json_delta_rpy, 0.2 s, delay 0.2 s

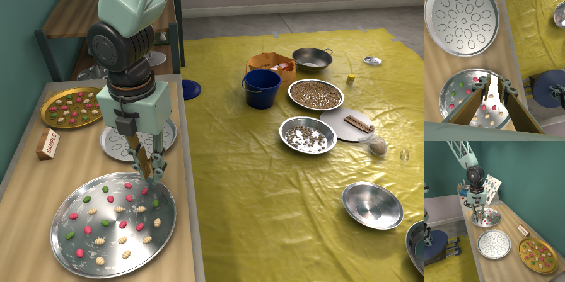R 481 626 77, 0 -2 -100, -38 -93 1, 22. Camera -53 538 658, 73 -8 -68, -11 -99 0

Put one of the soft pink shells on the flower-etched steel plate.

{"arm": {"position": {"x": -2.0, "y": 2.7, "z": -0.7}}}
